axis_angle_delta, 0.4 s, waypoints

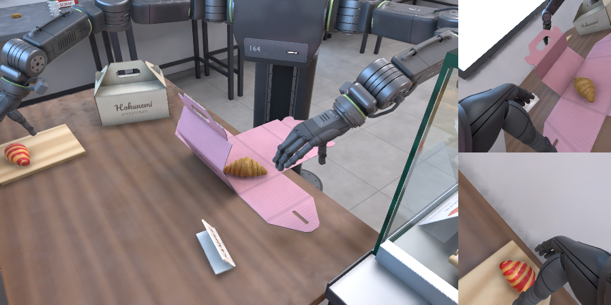R 660 -525 66, 0 0 -100, 89 -46 0, 81, tips 12 -11 103, 18 89 104, 3 90 105, -11 90 102, -23 88 86. L 595 153 116, 10 -17 -98, -52 83 -20, 81, tips 13 10 103, 18 -89 104, 3 -89 105, -11 -90 102, -24 -88 86. Base. Camera 1151 193 539, -76 -26 -60, -31 95 -1

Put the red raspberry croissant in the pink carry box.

right position: 0.0 0.3 0.0; rotation: -0.58 -0.60 0.55 0.1; thumb: 0.0 0.0 0.0; index: 0.0 -0.1 0.0; middle: 0.0 0.0 0.0; ring: 0.0 0.0 0.0; little: 0.0 0.0 0.0
left position: 0.0 0.0 0.0; rotation: 0.51 -0.07 -0.85 0.6; gripper: 8.0; thumb: 0.0 -0.1 0.0; middle: 0.0 0.0 0.0
base: 0.0 0.0 0.0
